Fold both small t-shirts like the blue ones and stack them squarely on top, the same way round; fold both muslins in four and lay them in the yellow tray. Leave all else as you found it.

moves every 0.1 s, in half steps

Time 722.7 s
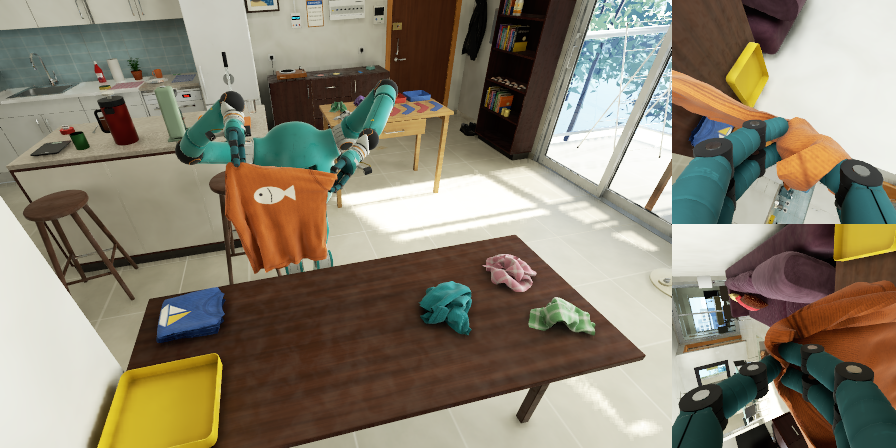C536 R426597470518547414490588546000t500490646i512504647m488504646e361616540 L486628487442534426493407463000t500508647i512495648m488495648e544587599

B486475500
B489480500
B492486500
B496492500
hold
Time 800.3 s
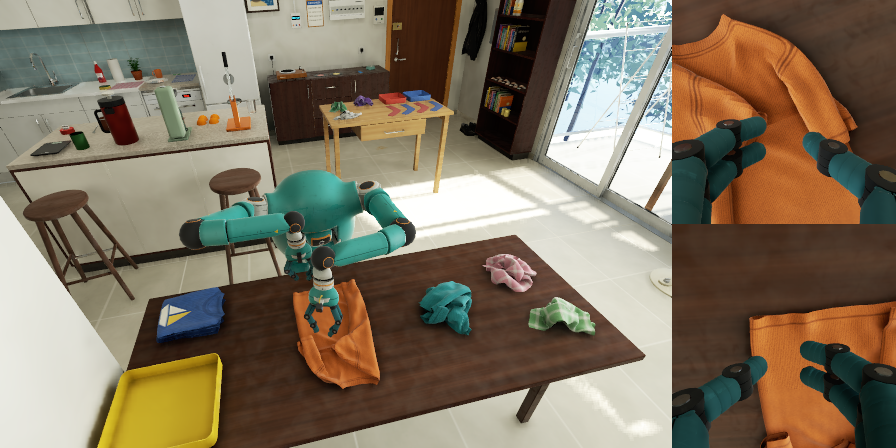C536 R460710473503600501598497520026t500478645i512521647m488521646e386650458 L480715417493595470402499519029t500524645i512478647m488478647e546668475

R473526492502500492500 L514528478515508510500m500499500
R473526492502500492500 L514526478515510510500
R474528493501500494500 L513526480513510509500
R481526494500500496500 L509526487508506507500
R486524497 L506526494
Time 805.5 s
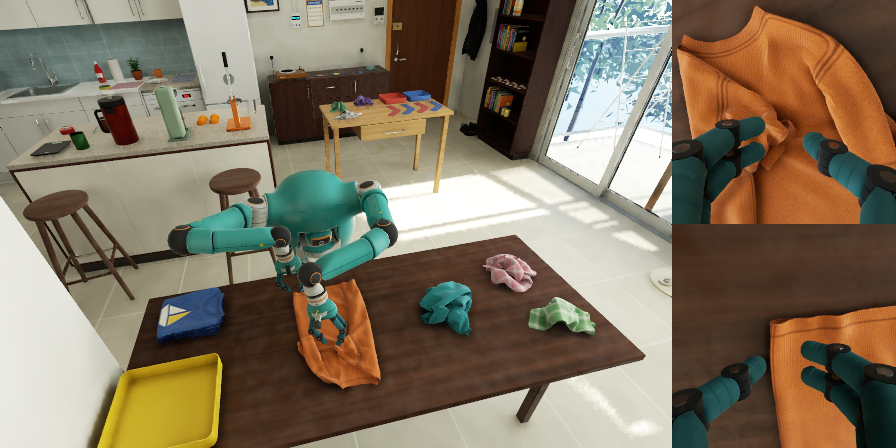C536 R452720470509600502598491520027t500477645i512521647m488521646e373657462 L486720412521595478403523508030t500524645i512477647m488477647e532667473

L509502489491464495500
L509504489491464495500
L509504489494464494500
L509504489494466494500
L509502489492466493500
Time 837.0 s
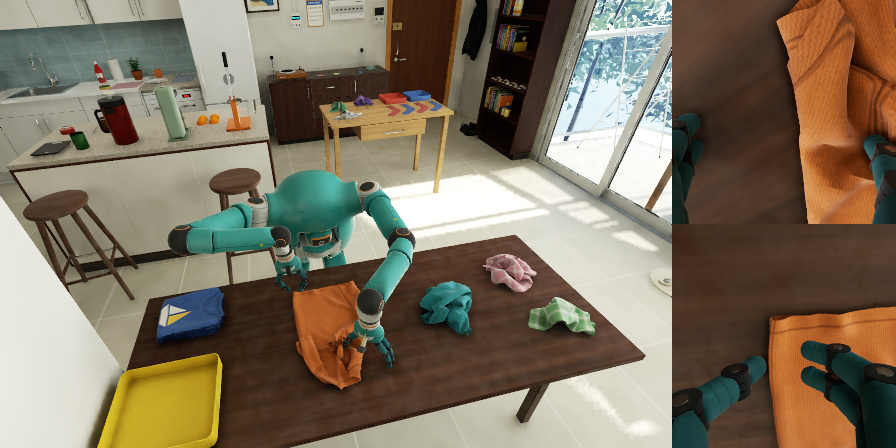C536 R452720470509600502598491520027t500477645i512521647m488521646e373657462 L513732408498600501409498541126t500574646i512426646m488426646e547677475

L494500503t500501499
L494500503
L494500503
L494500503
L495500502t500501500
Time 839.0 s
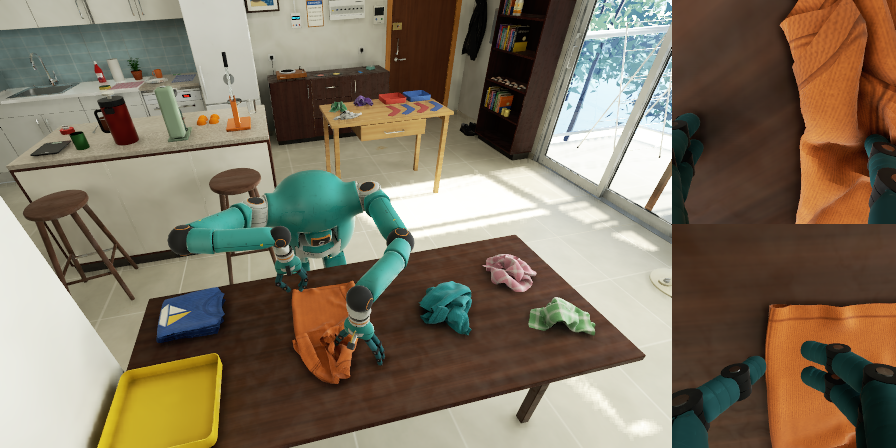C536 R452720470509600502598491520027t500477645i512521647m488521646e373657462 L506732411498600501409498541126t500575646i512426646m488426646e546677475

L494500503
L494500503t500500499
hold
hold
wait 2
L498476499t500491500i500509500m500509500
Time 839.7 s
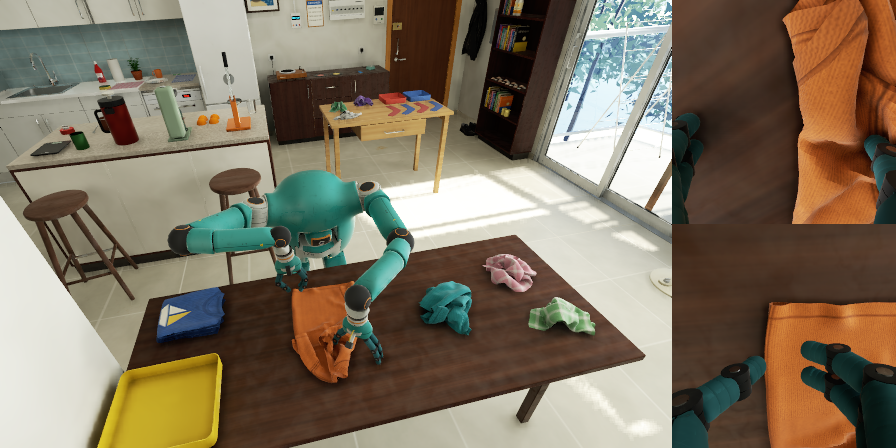C536 R452720470509600502598491520027t500477645i512521647m488521646e373657462 L505732411498600501409498541126t500575645i512426646m488426646e546677475

L497450501t500488500i500512500m500512500
L495438502t500488500i500512500m500512500
L494442503498498499500t500492500i500511500m500511500
L481450510495488497500t500494500i500511500m500512500
L466458520492476498500t500494500i500511500m500512500
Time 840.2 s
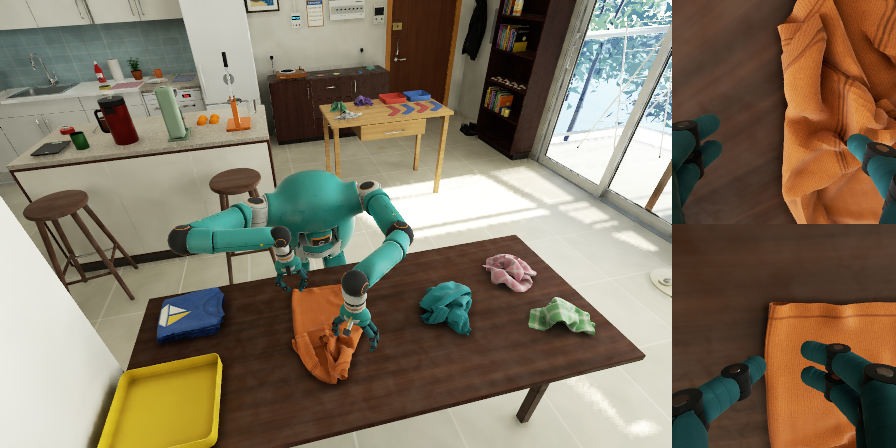C536 R452720470509600502598491520027t500477645i512521647m488521646e373657462 L503718412499600499407499538099t500560646i512443647m488443647e545670475

L459462525489470499500t500494500i500511500m500511500
L459464525488470500500t500493500i500511500m500512500
L457462524488470500500t500493500i500512500m500511500
L458462522489470499500t500492500i500505500m500505500
L457462524488470498500t500492500i500505500m500505500
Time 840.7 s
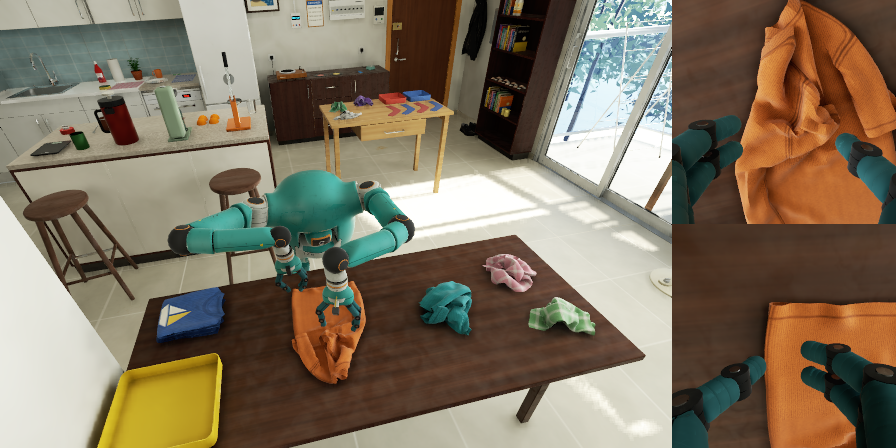C536 R452720470509600502598491520027t500477645i512521647m488521646e373657462 L492707419501599488401502510073t500550646i512459647m488459647e545664476

L461466524489472499500t500491500i500503500
L476480514493482501500t500502500i500501500m500501500
Lt500499500i500505500m500504500
L500500500t500497500i500501500m500501500
L500500500t500496500
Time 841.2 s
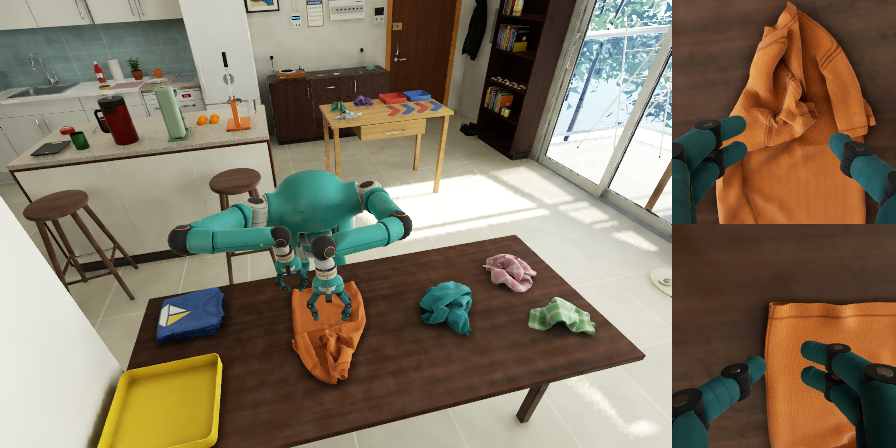C536 R452720470509600502598491520027t500477645i512521647m488521646e373657462 L486703422503598483400503497065t500544646i512463647m488463647e543661476

Lt500496500m500499500
L498502499i500503500m500502500
L494518499504500500500t500497500m500504500
L489534499506502501500t500489500i500505500m500505500
L488540498506502501500i500505500m500505500
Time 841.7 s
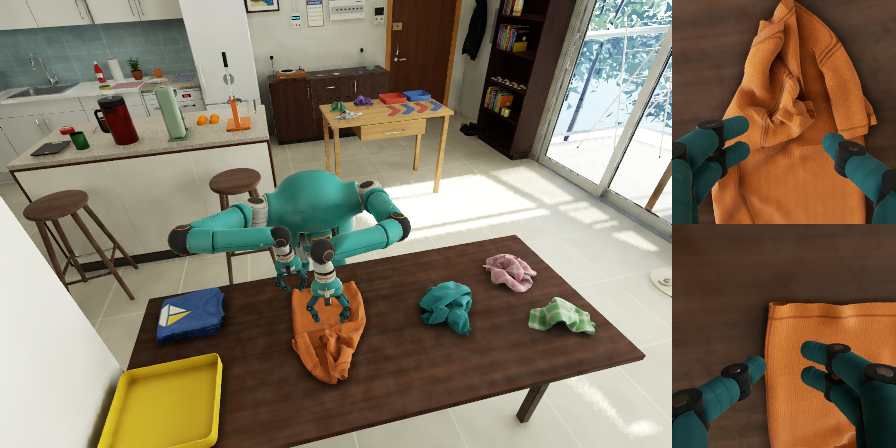C536 R452720470509600502598491520027t500477645i512521647m488521646e373657462 L485706422503599485400503497056t500538646i512465647m488465647e542663475

L489540496506502501500t500495500i500505500m500505500
L488540498506502501500t500498499i500502499m500502499
L488542498506502501500t500494498i500506499m500506499
L488540498506504501500t500497499i500502499m500502499
L488538498506504501500t500494499i500504500m500504500
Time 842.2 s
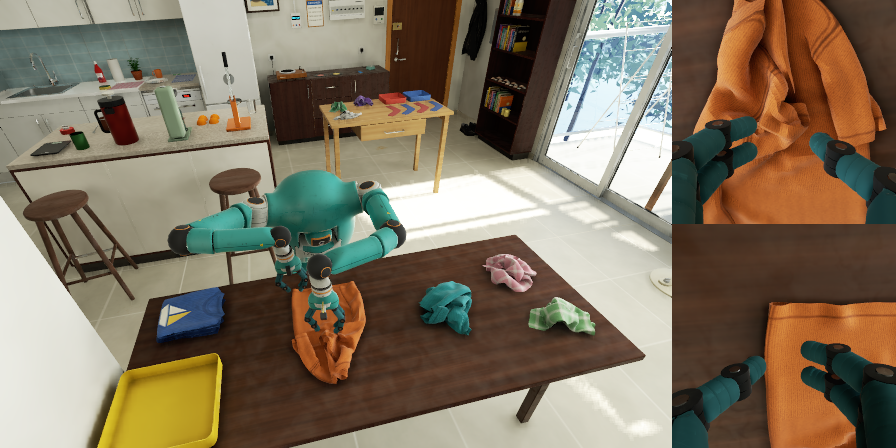C536 R452720470509600502598491520027t500477645i512521647m488521646e373657462 L482717421502600491400502500040t500528645i512471646m488472646e538669474

L492524498504500500500t500502501i500500501m500499501
hold
L500498500500500500500
Lt500501500
L500502500
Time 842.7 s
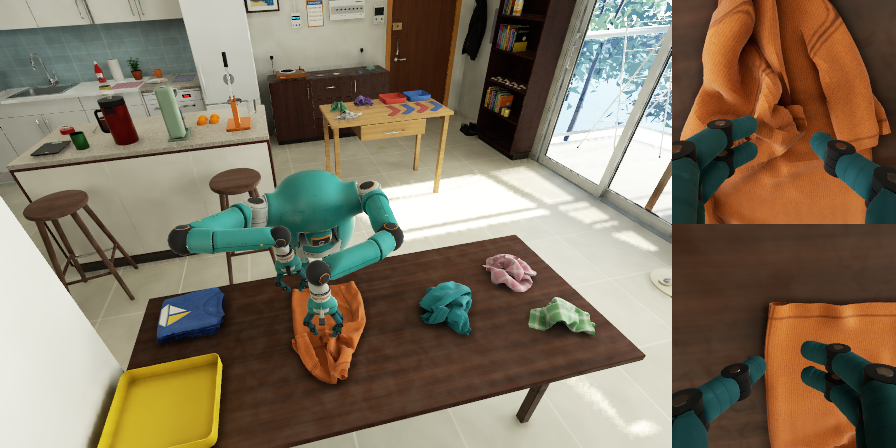C536 R452720470509600502598491520027t500477645i512521647m488521646e373657462 L481720421502600493400502500042t500530646i512471647m488471647e536671473

L500518500
L500536500
L500546500
L500544500
L500526500
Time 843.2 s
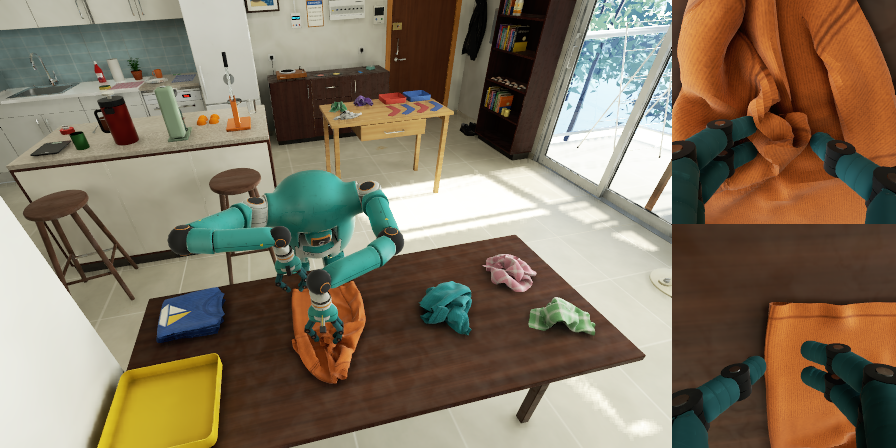C536 R452720470509600502598491520027t500477645i512521647m488521646e373657462 L481730421502600493400502500042t500530645i512471647m488471647e537675473

hold
L500500500
hold
Lt500496500i500505500m500505500
Lt500495500i500506500m500506500
hold
Lt500495500i500506500m500506500
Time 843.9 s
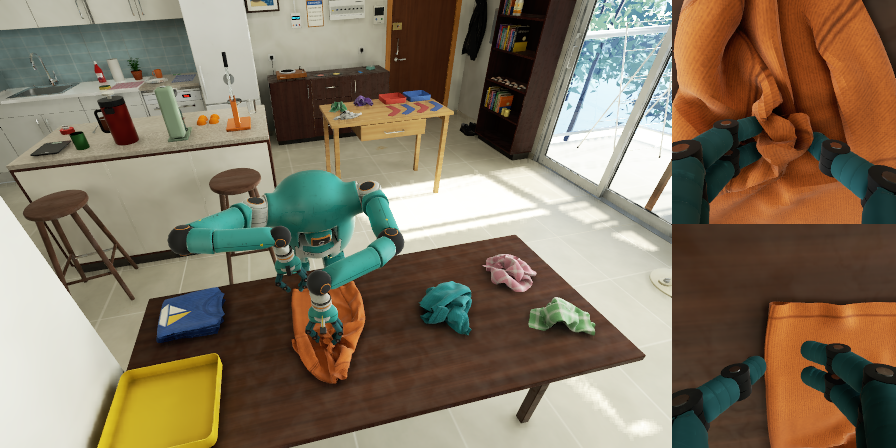C536 R452720470509600502598491520027t500477645i512521647m488521646e373657462 L481730421502600493400502500032t500525645i512476647m488476647e537676473

Lt500495500i500506500m500506500
Lt500495500i500506500m500506500
Lt500495500i500506499m500506499
Lt500495500i500506499m500506499
Lt500495500i500506500m500506500
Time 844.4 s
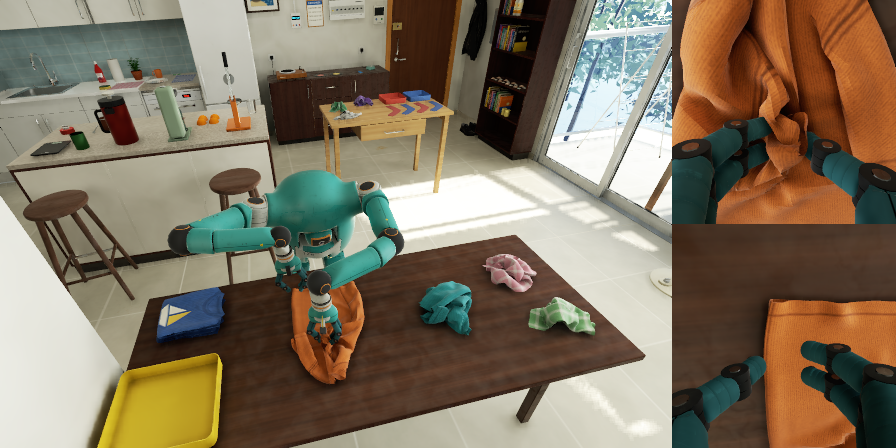C536 R452720470509600502598491520027t500477645i512521647m488521646e373657462 L481730421502600493400502500017t500518645i512484647m488484646e537676473

Lt500495500i500505500m500505500
Lt500495500i500505500m500505500
Lt500495500i500506500m500506500
Lt500495500i500506500
Lt500495500i500506500m500506500
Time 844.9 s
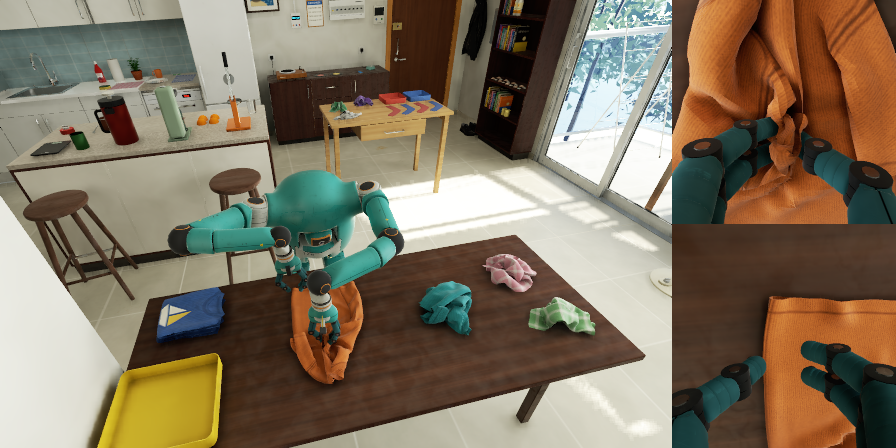C536 R452720470509600502598491520027t500477645i512521647m488521646e373657462 L481730421502600493400502500005t500512646i512490648m488490647e537676473

Lt500494499i500507499m500506499
Lt500494499i500508499m500507499
Lt500498499i500509498m500507499
Li500504498m500507499
Lt500495498i500506497m500504498
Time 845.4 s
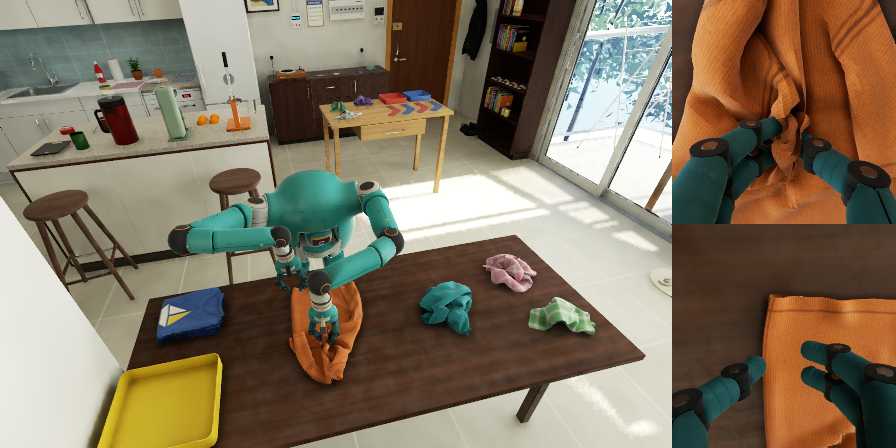C536 R452720470509600502598491520027t500477645i512521647m488521646e373657462 L481730421502600493400502500003t500513647i512492648m488494648e537676473

Lt500490496i500509496m500506497
Lt500486494i500512495m500508495
Lt500485494i500513495m500510495
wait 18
R500496484 L504484500498498499500
R501490469 L512466500497496501500
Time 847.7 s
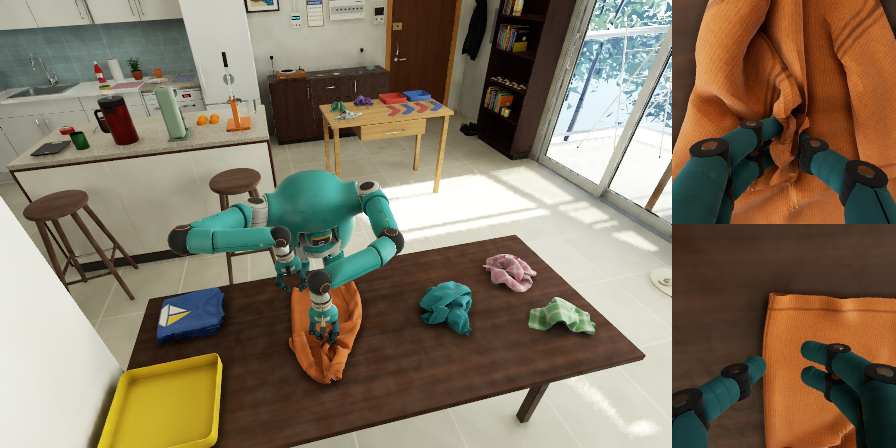C536 R452720469509600502597491520027t500477645i512521647m488521646e373657462 L481729421502600493400502500000t500510646i512493648m488495647e538675473

R502488462 L515458497497494501500
R502490462 L515458497497494501500
R502490462e507494499 L515458497496494498500
R503490461 L520460497496492498500
R505492453499500497500 L533468498497490501500
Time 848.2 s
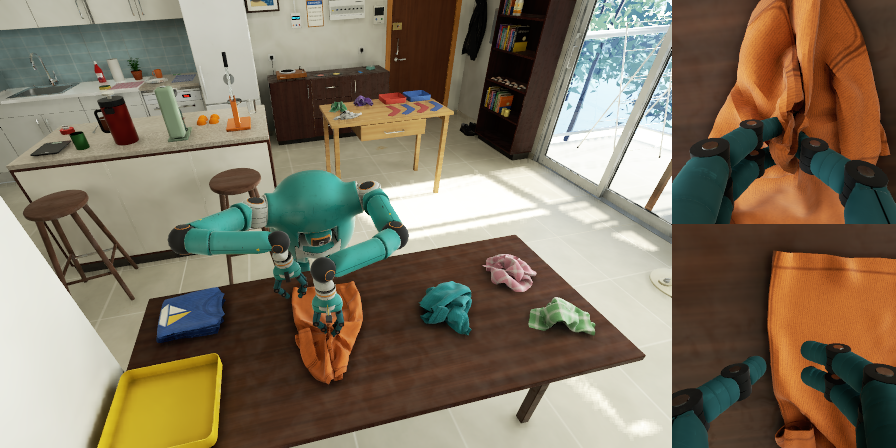C536 R453717459509600502597491520027t500477645i512521647m488521646e374657461 L485718420503599490400502494000t500510646i512493648m488495647e541669474

R510498444501500494500 L552474497499488502500
R513502439502500492500 L564480496499486502500
R516502438499500493500 L564480496497484501500
R514500437499500493500 L562480495497484501500
R514500437500500491500e514506492 L562480495497484501500
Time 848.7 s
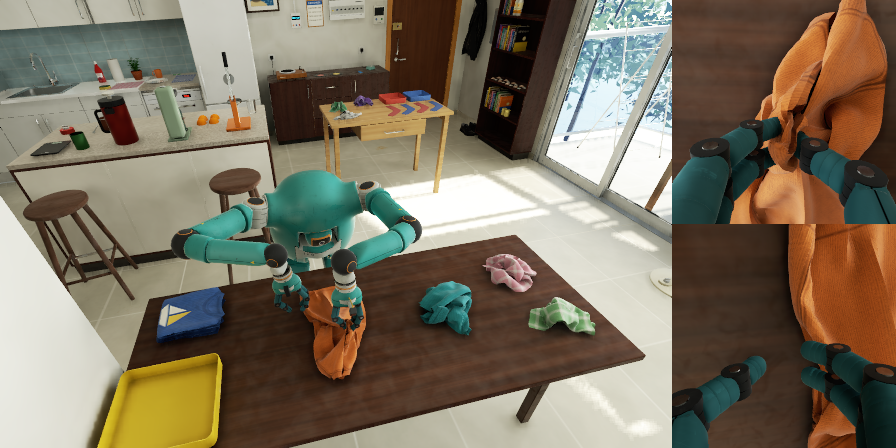C536 R457716442515599504597485520027t500477645i512521647m488521646e376660459 L501711419503599488402500480000t500510646i512493648m488495647e553666477

R513502439500500491500e514506492 L564480496497486501500
R513500443499500493500e517510489 L559480496497486501500
R508500465500500496500e510504494 L538488498
R502502488e503498499
hold
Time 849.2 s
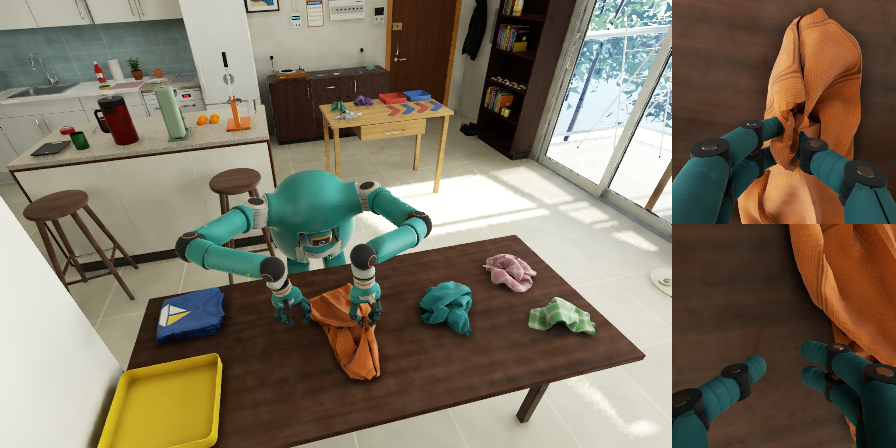C536 R460717431520598505596479520027t500477645i512521647m488521646e379661457 L513708418503599486404499472000t500510646i512493648m488495647e560665481

hold
hold
hold
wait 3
R514502492506508489500i500501500m500501500
R526504482512516482500
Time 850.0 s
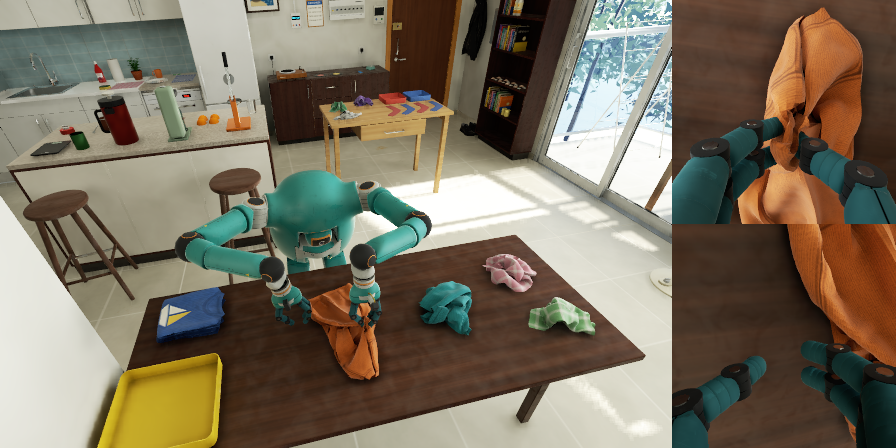C536 R461717431523597505595476518027t500477645i512521647m488521646e379662457 L513708418503599486404499472000t500510646i512493648m488495647e560665481

R529506480514518478500
R529506480514518475500
R529508480514520475500
R529508480514520475500
R531508481514518475500
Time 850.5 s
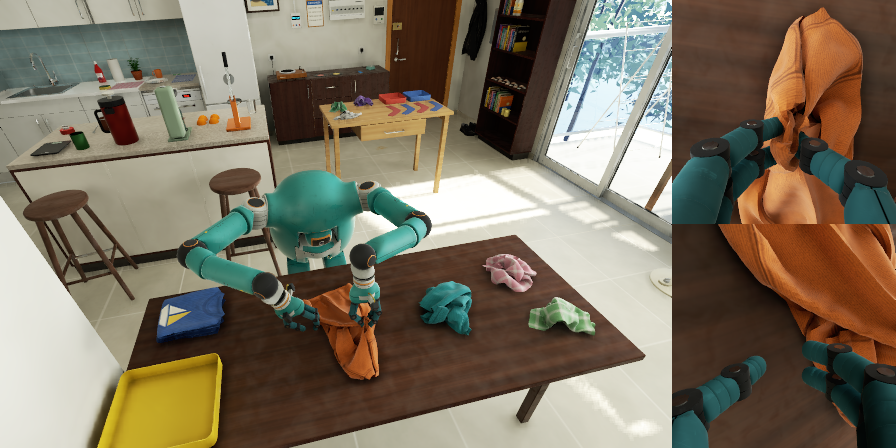C536 R470718425545589512589455497028t500477645i512522647m488522646e379668456 L513708418503599486404499472000t500510646i512493648m488495647e560665481

R530506482513518477500
R528506481513520477500
R530508482513518477500
R532514488508510486500
R535518499
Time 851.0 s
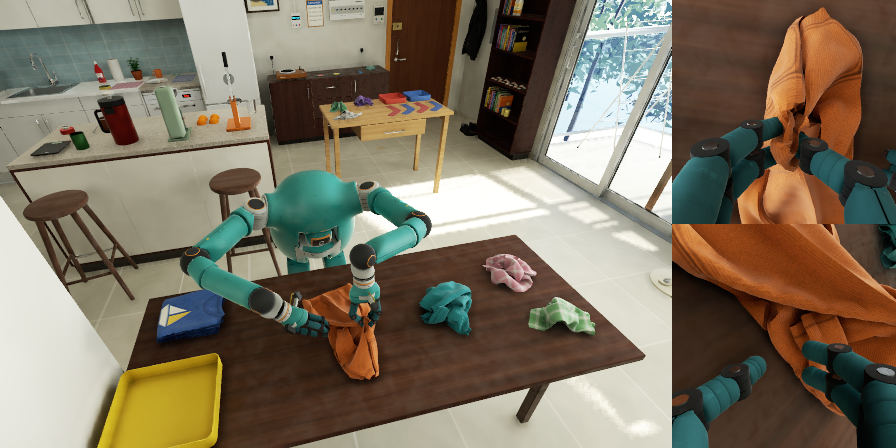C536 R478720421562577514578441478028t500477645i512522647m488522646e380676455 L513708418503599486404499472000t500510646i512493648m488495647e560665481

R536520501
R533520502e523504492
R520512502
hold
R500502500
